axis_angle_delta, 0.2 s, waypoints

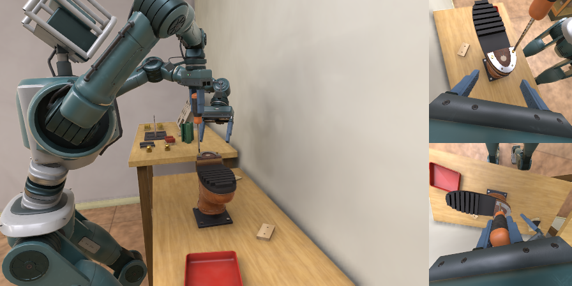R 396 -88 371, 0 2 -100, -23 97 2, 27. L 472 -32 255, -38 -44 -82, -76 65 0, 90. Base. Camera 100 -932 469, 37 90 -23, 92 -39 -3

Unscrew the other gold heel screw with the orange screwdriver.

right position: 0.0 0.0 0.0; rotation: -0.01 0.01 -1.00 29.0; gripper: 0.0
left position: 0.0 0.0 0.0; rotation: -0.41 -0.91 0.05 0.1
base: 0.0 0.0 0.0
